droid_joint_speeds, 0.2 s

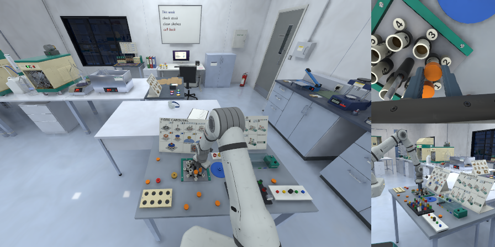R joints -26 49 108 -4 22 57, 522 213 69, 3 -2 -100, -46 -89 1, 28. Torso joints 592. Base. Camera 7 174 858, 77 22 -60, 28 -96 0

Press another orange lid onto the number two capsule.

[0.01, 0.12, -0.08, 0.14, 0.01, -0.14, 0.86, -0.001, 0.000, 0.000, 0.00]
